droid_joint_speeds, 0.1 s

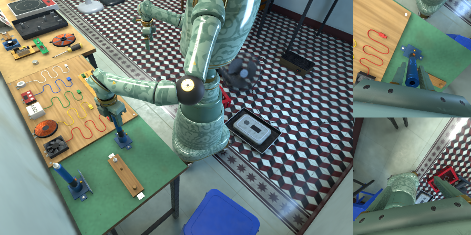R joints 4 -3 -4 108 51 -140 57, 355 -208 873, 0 0 -100, 0 -100 0, 110. L joints 11 61 -14 97 96 -108 -73, 374 475 947, 0 0 -100, -87 50 0, 32. Torso joints 444. Base. Camera 88 982 1625, 5 -62 -78, -100 -8 0

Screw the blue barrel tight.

[0.00, 0.00, 0.00, 0.00, 0.00, 0.00, 0.00, 0.00, 0.02, 0.12, -0.12, 0.03, 0.03, 0.16, 2.05, 0.71, 0.000, 0.000, 0.000, 0.00]
